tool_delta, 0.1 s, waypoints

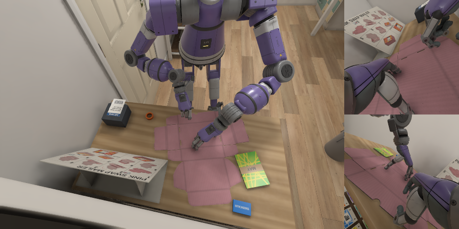R 5 795 488, 4 98 -19, 20 -19 -96, 22, tips 17 22 106, 16 73 108, 6 44 74, -10 40 66. L 84 814 347, -1 100 -3, 92 2 40, 96, tips 14 12 123, 21 -106 124, 4 -114 124, -13 -107 122. Base. Camera 828, -8 84 53, 100 10 0

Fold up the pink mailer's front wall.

R504480509500500500501t500500500i500500500m500500500r500500500 L501507515502501500495t504495502i500500500m500508502 B500499500
